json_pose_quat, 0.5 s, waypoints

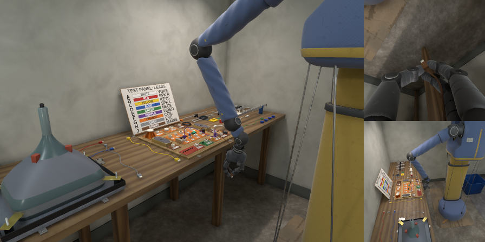R -31 -573 543, -14 -29 -95, 71 -70 11, 0, tips 0 -11 176, 15 15 179, -15 3 175. Base. Camera 960 195 1232, -59 -75 -29, -78 62 0
{"arm": {"position": [-0.031, -0.573, 0.543], "rotation": [0.109, 0.913, 0.374, -0.122], "gripper": 0.000, "thumb": [0.000, -0.011, 0.176], "index": [0.015, 0.015, 0.179], "middle": [-0.015, 0.003, 0.175]}, "base": [0.000, 0.000, 0.000]}

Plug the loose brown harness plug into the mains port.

{"arm": {"position": [-0.032, -0.559, 0.578], "thumb": [0.000, 0.014, 0.163], "index": [0.015, -0.012, 0.166], "middle": [-0.015, -0.010, 0.169]}}
